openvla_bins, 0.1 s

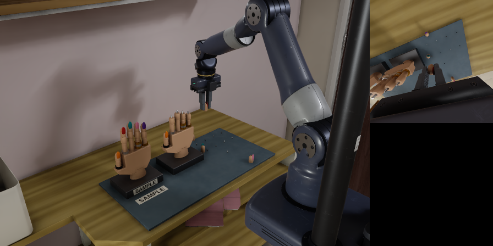R 79 -66 1332, 1 89 46, 81 -28 52, 17. Base. Camera 745, -3 -89 -45

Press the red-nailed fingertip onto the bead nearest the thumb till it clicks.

123 125 122 128 141 135 0 128 128 128
